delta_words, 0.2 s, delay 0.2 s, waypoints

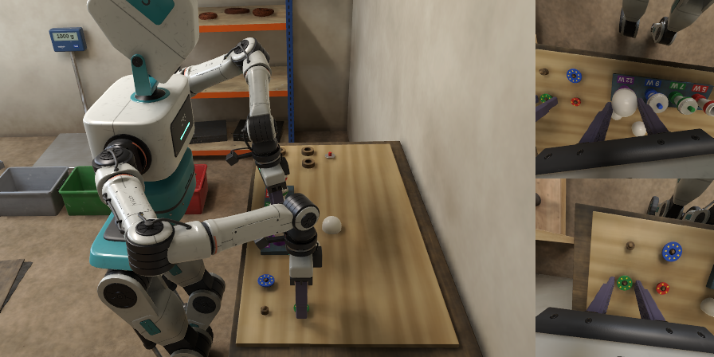R 41 860 826, 0 100 -1, 4 1 100, 47. L -2 782 1067, 13 99 4, -23 0 97, 58. Base. Camera 900, -2 53 85, 100 4 0

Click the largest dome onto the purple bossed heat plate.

R down 4 tipaway 0 L down 27 cw 1 close 14 B500500500
